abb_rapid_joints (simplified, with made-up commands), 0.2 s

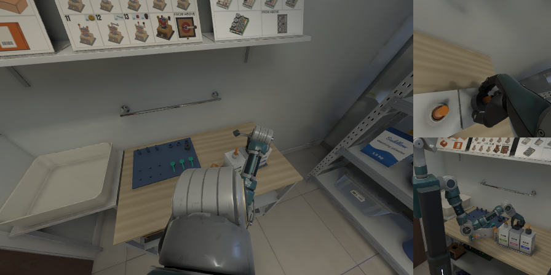R joints -14 10 114 107 15 -85 -8, -130 -614 185, -1 2 -100, -17 -98 -2, 47, tips 16 16 124, 24 78 126, 6 79 125, -10 42 60, -22 40 55. Torso joints 815. Base. Head -84 45. Camera 57 -86 779, 7 -70 -71, -99 -10 0
MoveAbsJ [-14.2,9.7,114.1,106.7,15.0,-85.0,-7.8], v10, fine, tool0;
g_MoveTo 47.4;
Set_thumb [15.8,15.9,124.0];
Set_index [24.1,77.9,125.5];
Set_middle [6.0,78.7,125.2];
Set_ring [-9.9,42.2,59.5];
Set_little [-22.0,40.3,54.6];
Set_torso [815.1];
Set_base [0.0,0.0,0.0];
Set_head [-84.0,45.0];

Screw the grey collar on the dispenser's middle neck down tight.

MoveAbsJ [-23.8,9.8,115.7,98.9,39.8,-86.1,-31.2], v200, fine, tool0;
g_MoveTo 47.6;
Set_thumb [14.9,14.9,124.0];
Set_index [24.1,77.7,125.5];
Set_middle [6.1,78.5,124.8];
Set_ring [-9.9,39.7,63.5];
Set_little [-21.0,39.5,58.5];
